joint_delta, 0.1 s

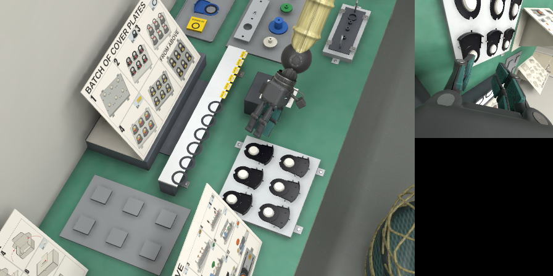R joints 137 38 20 124 0 6 24, 706 -155 98, 47 53 -71, 50 50 71, 47. Torso joints 580. Base. Camera 828 912 1716, 2 -54 -84, -100 3 -4

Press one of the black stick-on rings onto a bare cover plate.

R462584538506395595581500 T499 B500500500
